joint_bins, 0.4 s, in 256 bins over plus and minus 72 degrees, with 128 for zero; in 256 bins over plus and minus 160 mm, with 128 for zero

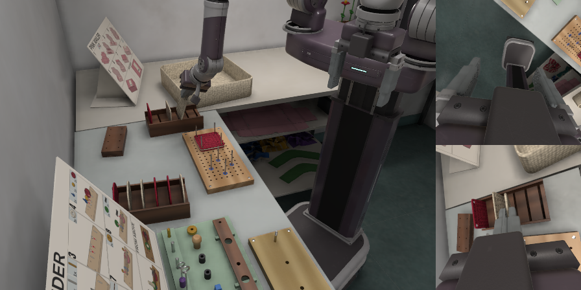R joints 17 42 43 89 84 -42 18, 367 -440 153, -5 -68 -73, -86 40 -31, 4. L joints 1 11 12 102 0 54 -1, 429 197 419, 0 0 -100, 0 -100 0, 94. Torso joints 864. Base. Camera 1049 457 718, -56 -59 -58, -73 68 1

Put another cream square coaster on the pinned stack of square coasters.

113 124 152 123 107 111 182 0 128 128 128 128 128 128 128 255 128 128 128 128
